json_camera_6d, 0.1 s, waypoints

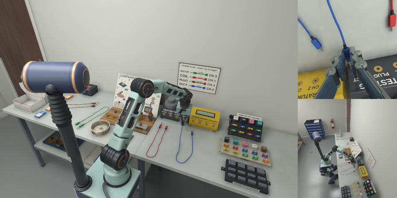R 251 174 1309, 8 72 69, -94 -18 30, 12. Base. Camera 909, 0 -85 -53
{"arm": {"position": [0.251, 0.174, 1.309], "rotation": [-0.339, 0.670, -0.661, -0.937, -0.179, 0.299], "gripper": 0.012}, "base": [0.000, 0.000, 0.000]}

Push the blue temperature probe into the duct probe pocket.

{"arm": {"position": [0.248, 0.170, 1.322], "rotation": [-0.370, 0.665, -0.649, -0.925, -0.196, 0.326], "gripper": 0.000}, "base": [0.000, 0.000, 0.000]}
